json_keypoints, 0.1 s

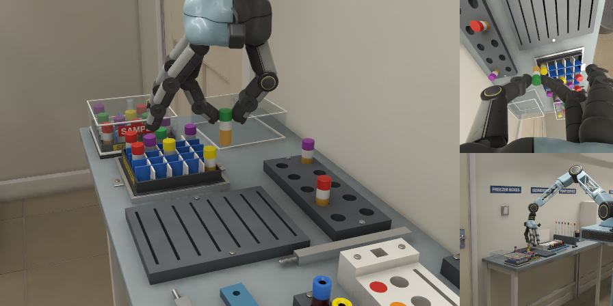R 711 109 129, 4 13 -99, -95 33 0, 15, tips 0 -20 175, 30 101 174, 0 18 177, -30 102 173. Camera 439 -536 370, 36 84 -41, 92 -39 1
{"arm": {"points": [705.6, 93.8, 247.5, 727.5, 103.4, 128.7, 694.4, 114.8, 128.6], "thumb": [0.0, -20.1, 175.5], "index": [30.3, 100.9, 173.5], "middle": [0.0, 18.1, 177.4], "ring": [-30.3, 102.2, 173.0]}}

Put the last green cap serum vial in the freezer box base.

{"arm": {"points": [664.3, 117.8, 247.3, 676.5, 132.9, 128.4, 656.3, 136.3, 128.6], "thumb": [0.0, -16.1, 174.0], "index": [30.3, 100.4, 173.7], "middle": [0.0, 12.1, 175.4], "ring": [-30.3, 101.4, 173.4]}}
